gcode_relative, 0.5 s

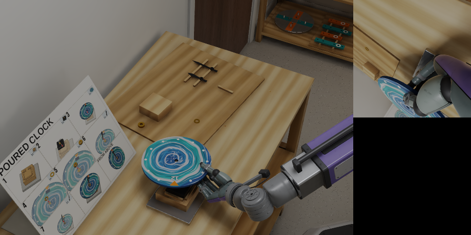R 592 197 116, 83 -52 19, 10 -21 -97, 1, tips 15 41 122, 20 58 121, 4 55 123, -12 53 118, -28 55 107. Base. Camera 390 1247 1369, 18 -69 -70, -96 -27 1

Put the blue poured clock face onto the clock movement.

G91 G1 X-18.6 Y36.9 Z-10.9 A-0.4 B0.5 C-0.8 S0.0
